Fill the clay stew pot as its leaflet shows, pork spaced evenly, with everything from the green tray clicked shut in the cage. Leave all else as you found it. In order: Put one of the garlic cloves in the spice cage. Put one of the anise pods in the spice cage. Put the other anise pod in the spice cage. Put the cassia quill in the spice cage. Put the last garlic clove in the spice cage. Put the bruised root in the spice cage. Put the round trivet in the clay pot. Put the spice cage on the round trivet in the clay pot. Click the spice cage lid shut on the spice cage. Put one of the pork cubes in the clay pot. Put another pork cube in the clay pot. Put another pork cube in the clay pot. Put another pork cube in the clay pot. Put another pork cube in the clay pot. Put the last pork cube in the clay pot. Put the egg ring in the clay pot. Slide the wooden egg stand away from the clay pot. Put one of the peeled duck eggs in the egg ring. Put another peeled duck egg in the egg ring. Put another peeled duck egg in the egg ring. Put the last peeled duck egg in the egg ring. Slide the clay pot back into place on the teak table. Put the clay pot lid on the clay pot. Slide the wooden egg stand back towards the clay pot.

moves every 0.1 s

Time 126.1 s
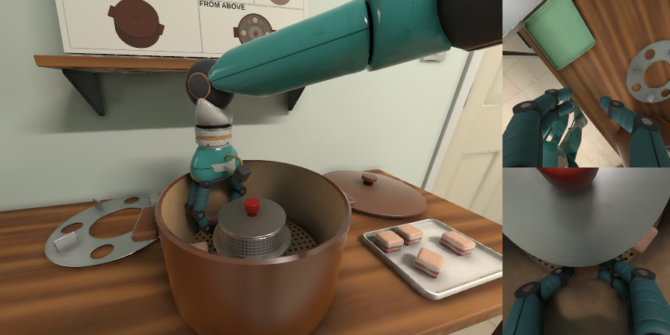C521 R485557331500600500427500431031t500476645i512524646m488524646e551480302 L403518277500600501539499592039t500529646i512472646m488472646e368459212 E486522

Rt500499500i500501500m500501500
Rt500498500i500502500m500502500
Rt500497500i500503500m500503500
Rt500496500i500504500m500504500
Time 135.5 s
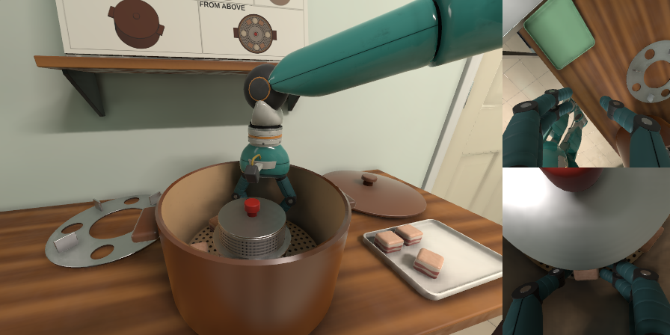C521 R506558336500600500404500528040t500471645i512528647m488528647e569477303 L404518277500600501539500592039t500529646i512472646m488472646e368459212 E486522

hold
R500498500
R500485500
R500470500
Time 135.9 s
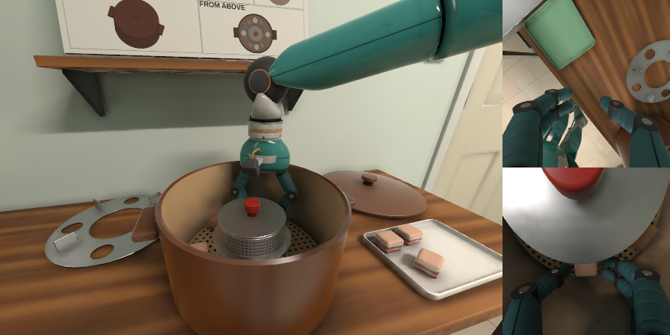C521 R506554336500600500404500528043t500470645i512529647m488530647e569476303 L404518277500600500539500592039t500529646i512472646m488472646e368459212 E486522

R500462500
R501461500500501500500t500498500i500502500m500501500
R505466497500506499500
R512470492500514499500t500498500i500502500
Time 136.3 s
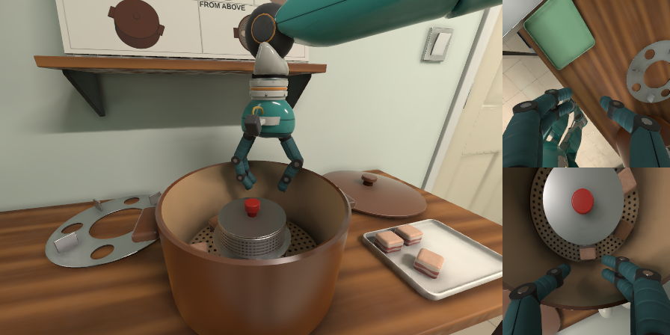C521 R508538335501600500406500534045t500468645i512531647m488531647e572468303 L404518277500600501539499592039t500529646i512472646m488472646e368459212 E486522

R523468483500526500500e529476494
R534464477500537500500e540472489
R542469476499543500500e545475484
R546480479499545500500
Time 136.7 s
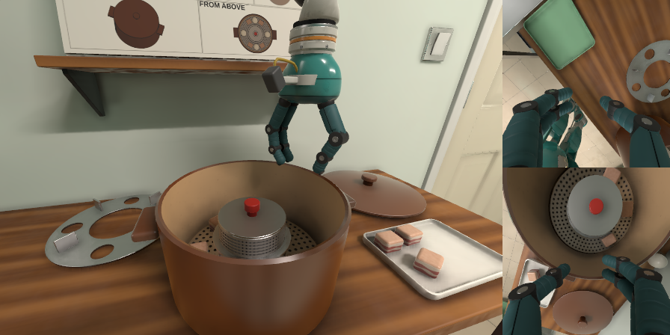C521 R523525326500600500438500578047t500468645i512531647m488531647e588457298 L404518277500600501539499592039t500529646i512472646m488472646e368459212 E486522

R548493484499546500500
R549502488499546500500
R548510489499545499500
R547516489500545499500
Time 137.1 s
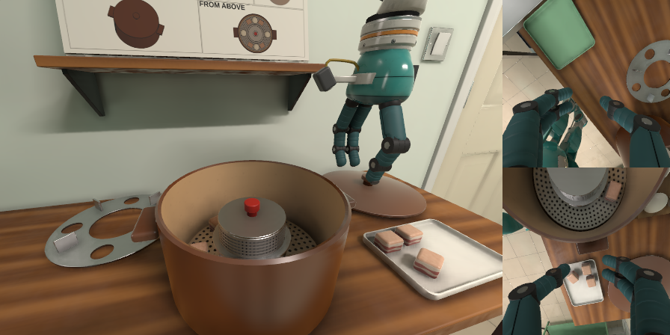C521 R544527320500600500501500600047t500468645i512531647m488531647e607455288 L404518277500600501539499592039t500529646i512472646m488472646e368459212 E486522

R546523488500545500500e533499474
R546527486500545500500
R544531485500543500500
R540533484500539500500
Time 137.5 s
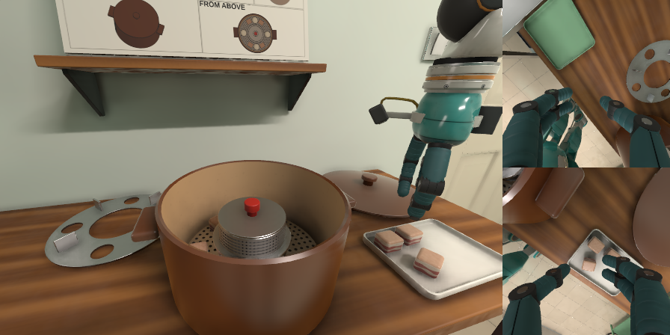C521 R563539314500600500561500579047t500468645i512531647m488531647e620455276 L404518277500600501539499592039t500529646i512472646m488472646e368459212 E486522

R532528487500529500500
R522519491500518499500
R511510495500509499500
hold
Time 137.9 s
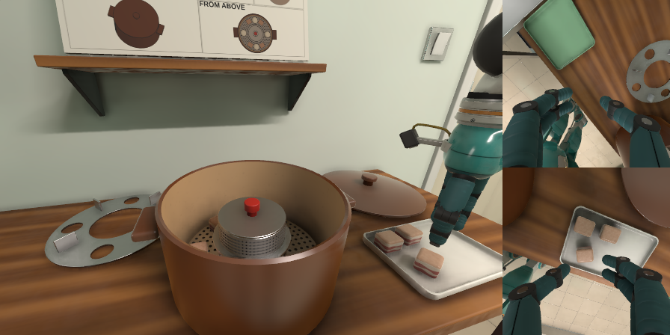C521 R571546310500600500579500562047t500468645i512531647m488531647e625457270 L404518277500600501539499592039t500529646i512472646m488472646e368459212 E486522

hold
hold
R499511499500499500500
R498523499500498500500
R499528499
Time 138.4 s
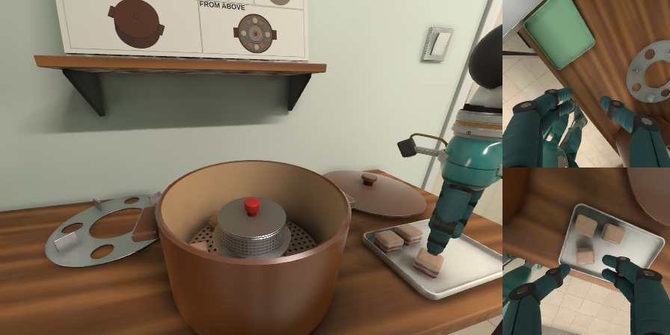C521 R570551310501600500578500563047t500468645i512531647m488531647e625459272 L404518277500600501539499592039t500529646i512472646m488472646e368459212 E486522

R500526500
R500522499
R500516499e496505505
R500508500
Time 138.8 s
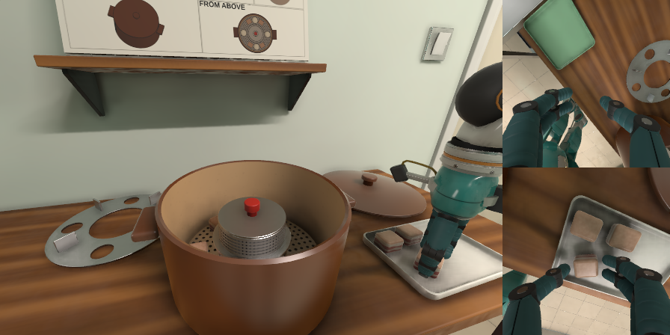C521 R571560310501600500578500563047t500468645i512531647m488531647e623463275 L404518277500600501539499592039t500529646i512472646m488472646e368459212 E486522

hold
hold
R500500500t500504500i500496500m500495500
Rt500505500i500495500m500494500
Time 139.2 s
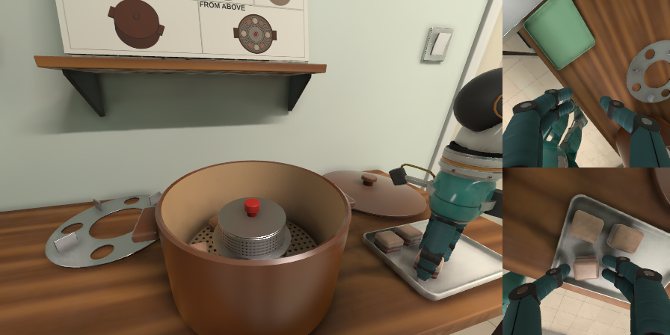C521 R570561310501600500577500563046t500468645i512531647m488531647e623463275 L404518277500600500539500592039t500529646i512472646m488472646e368459212 E486522

Rt500505500i500495500m500494500
Rt500505500i500495500m500494500
Rt500505500i500495500m500494500
Rt500501500i500495500m500499500
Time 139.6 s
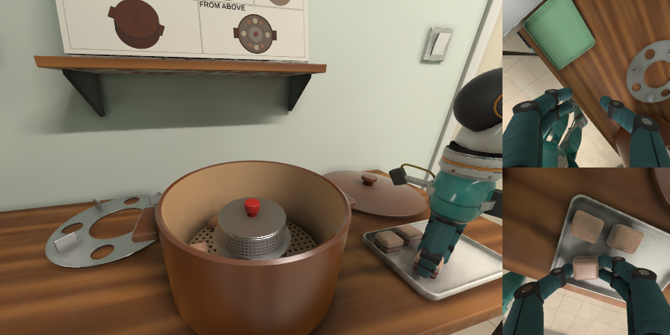C521 R570561310500600500577500563034t500474646i512525647m488524647e623463275 L404518277500600501539500592039t500529646i512472646m488472646e368459212 E486522

Rt500501500i500499500m500498499
Rt500505498i500498499m500495498
Rt500508498i500496499m500493498
hold
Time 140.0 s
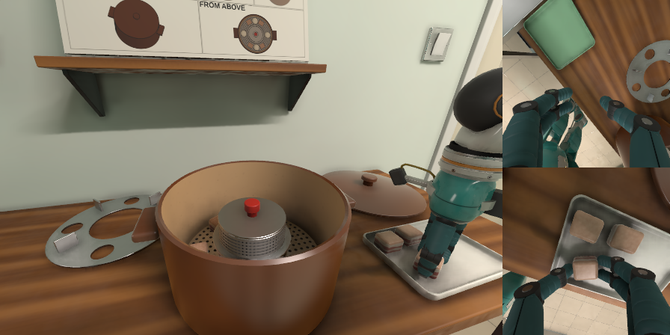C521 R570561310500600500577500563032t500474645i512524647m488523647e623463275 L404518277500600501539500592039t500529646i512472646m488472646e368459212 E486522

hold
hold
R500488500
R500475500
R497465501500497501500
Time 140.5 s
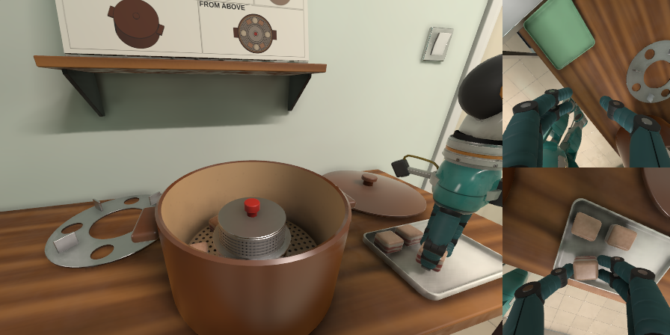C521 R570556310500600500577499563032t500475645i512524647m488523647e624461273 L404518277500600501539499592039t500529646i512472646m488472646e368459212 E486522

R493460502500493500500
R479455504500484500500
R465454506499475500500
R455458505499468500500e478489522
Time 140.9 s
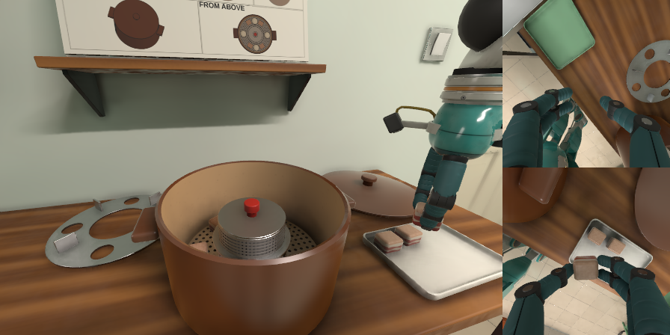C521 R562537311500600500561500579031t500475645i512524647m488523647e622455274 L404518277500600501539500592039t500529646i512472646m488472646e368459212 E486522

R451463503500464500500e472490526
R448468502500463500500e466494529
R448474504500465500500e463495529
R452481510500470500500
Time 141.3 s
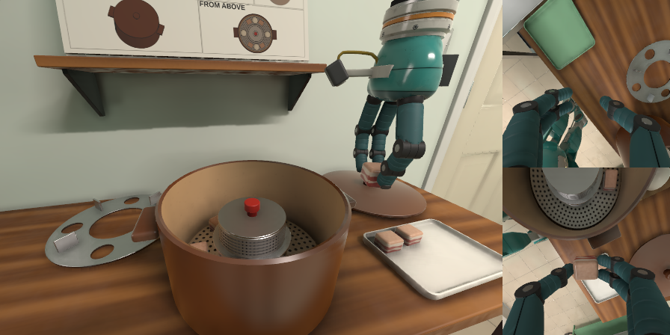C521 R540523313500600500512500599031t500475645i512524647m488523647e608452286 L404518277500600501539499592039t500529646i512472646m488472646e368459212 E486522

R458490515500475500500
R465503516500480500500
R473519513500484500500
R482537509501490501500i500495498
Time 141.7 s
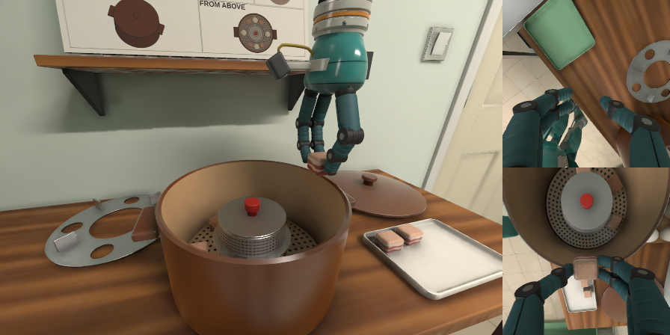C521 R525524319501600500480500598031t500475645i512524647m488523647e594454295 L404518277500600501539500592039t500529646i512472646m488472646e368459212 E486522

R489550505501496501500
R495552502e491525506
R499548501e493522504
R500541500
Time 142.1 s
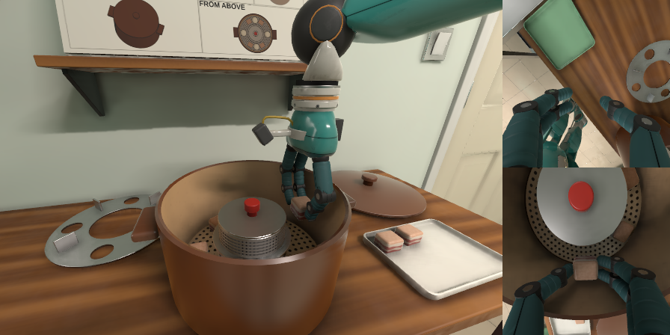C521 R521545321500600500476500597031t500475645i512523646m488523647e589465298 L404518277500600501539499592039t500529646i512472646m488472646e368459212 E486522

R500536499500500500500
R500526500
R500518500
R500510500
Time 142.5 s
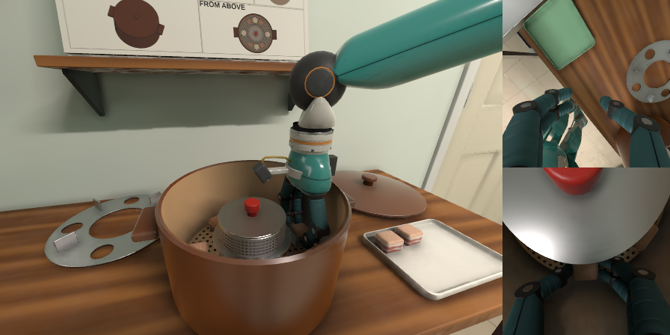C521 R521557321500600500476500597031t500475645i512523646m488523647e587472299 L404518277500600501539500592039t500529646i512472646m488472646e368459212 E486522

hold
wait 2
Rt500503499i500498499m500497499
Rt500501500i500499500m500499500
Rt500498500i500501500m500502500
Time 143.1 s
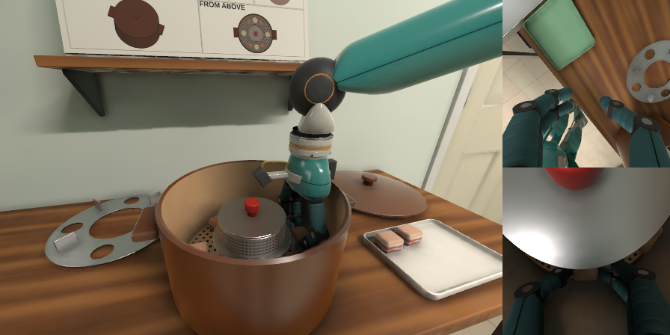C521 R521558321500600500476500597032t500474646i512524646m488523647e587473299 L404518277500600501539499592039t500529646i512472646m488472646e368459212 E486522

Rt500497500i500503500m500503500
Rt500496500i500504500m500504500
Ri500504500
Rm500504500
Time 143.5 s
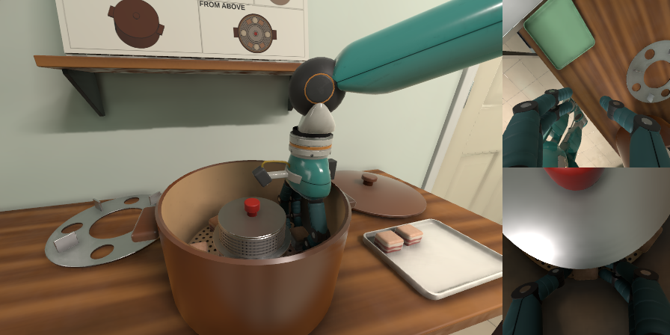C521 R521558321500600500476500597039t500471646i512527646m488526647e587473299 L404518277500600501539500592039t500529646i512472646m488472646e368459212 E486522

hold
R500491500
R500476500
R500460500t500501500m500499500
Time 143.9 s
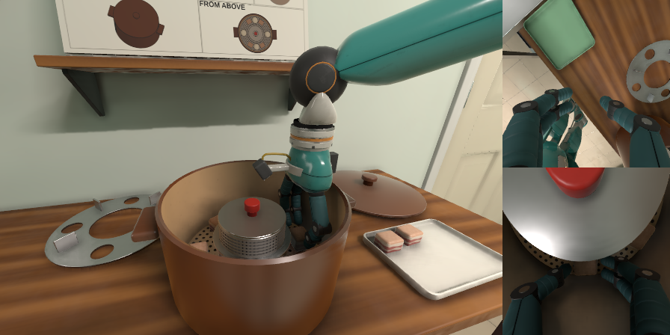C521 R522553321500600501476499597043t500470646i512529646m488530647e588470299 L404518277500600500539500592039t500529646i512472646m488472646e368459212 E486522

R500449500e506471496
R502443500e507467495
R505440500e509468493
R509449498e512475492
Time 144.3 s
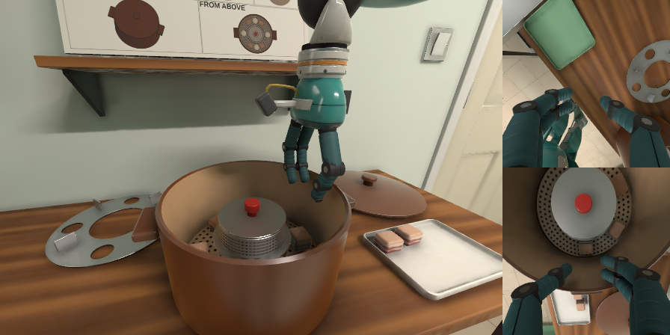C521 R522533321500600501476499597041t500471646i512529646m488529647e592457297 L404518277500600500539500592039t500529646i512472646m488472646e368459212 E486522

R515463498e515481490
R525484498
R536503499
R546520502
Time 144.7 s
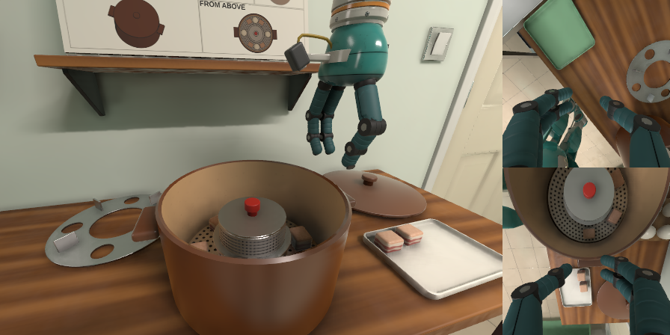C521 R533521320500600501476499597041t500471646i512529646m488529647e601453291 L404518277500600501539499592039t500529646i512472646m488472646e368459212 E486522

R551531506
R550538507
R546542504
R537538501500500500500
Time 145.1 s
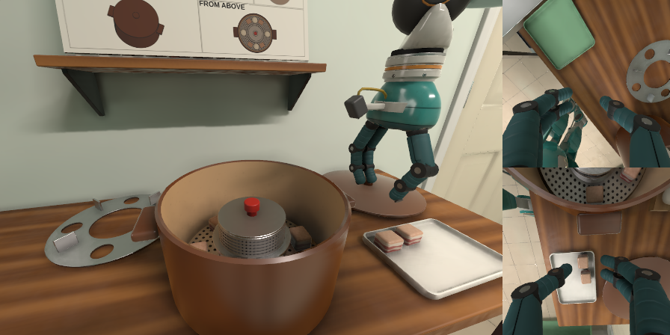C521 R554536322500600500476500597041t500471646i512529646m488529647e614458283 L404518277500600501539499592039t500529646i512472646m488472646e368459212 E486522

R527530500e512506490
R516518500
R507507500
hold
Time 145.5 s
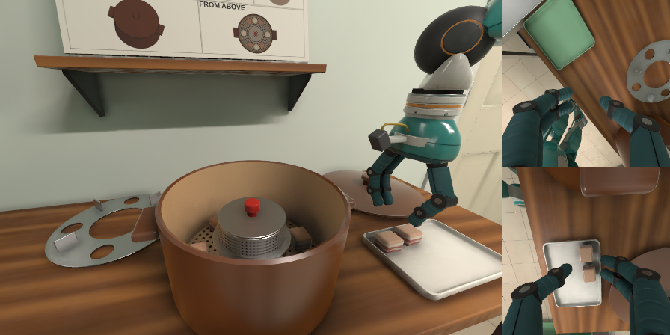C521 R562545322500600500476500597041t500471646i512529646m488529647e618460280 L404518277500600501539499592039t500529646i512472646m488472646e368459212 E486522

hold
hold
R499511500500501500500
R499523500500502500500
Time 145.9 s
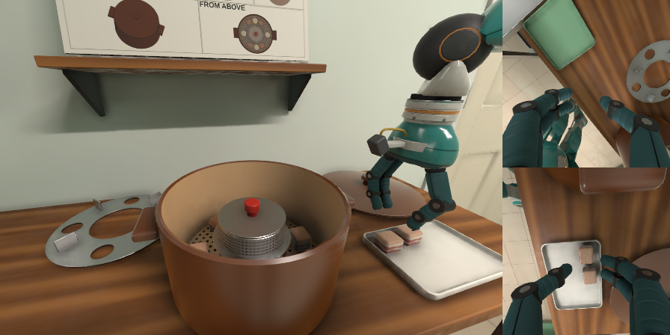C521 R562548322500600500477500597041t500471646i512529646m488529647e618461280 L404518277500600501539499592039t500529646i512472646m488472646e368459212 E486522

R499529500
R499527500
R500521500
R500516499
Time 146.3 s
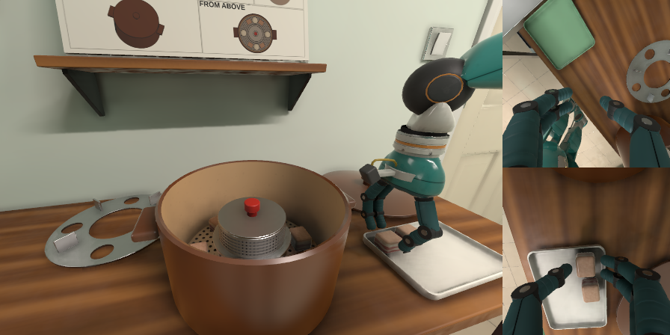C521 R562559322500600500478500598041t500471646i512529646m488529647e616467282 L404518277500600501539500592039t500529646i512472646m488472646e368459212 E486522

hold
R500503500
hold
R500500500t500505500i500496501m500494500
hold
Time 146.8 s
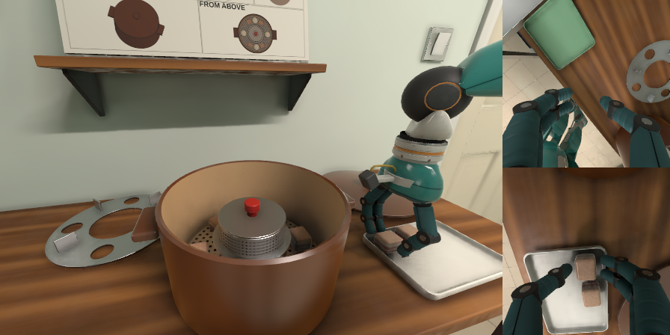C521 R562560322500600500478500598039t500472646i512528646m488527647e616468283 L404518277500600501539499592039t500529646i512472646m488472646e368459212 E486522

Rt500505500i500495500m500494500
Rt500505500i500494500m500494500
Rt500505500i500494500m500494500
Rt500501500i500494500m500499500
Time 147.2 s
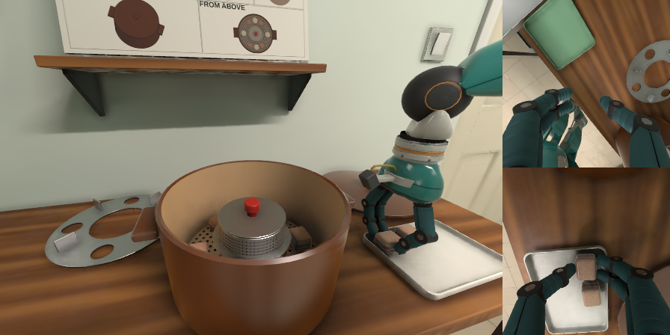C521 R562560322500600500478500598028t500477646i512522647m488521647e616468283 L404518277500600501539500592039t500529646i512472646m488472646e368459212 E486522

Rt500502499i500499499m500498499
Rt500505498i500497498m500495498
Rt500509497i500496498m500493498
Ri500495499
